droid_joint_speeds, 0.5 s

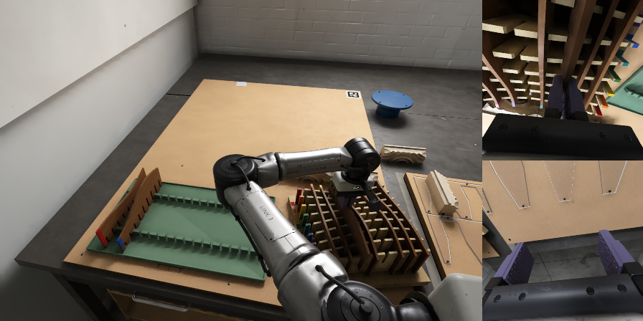R joints 82 76 -68 128 97 -102 52, 379 -360 220, 0 0 -100, 0 -100 0, 94. L joints 84 43 -84 114 -94 93 -94, 468 169 138, 0 0 -100, -25 97 0, 6. Torso joints 240. Camera -130 357 756, 75 16 -64, 20 -98 -1

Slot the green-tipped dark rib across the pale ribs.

[0.00, 0.00, 0.00, 0.00, 0.00, 0.00, 0.00, 0.00, -0.09, 0.00, -0.05, -0.01, -0.11, -0.07, -0.01, 1.00, 0.000]
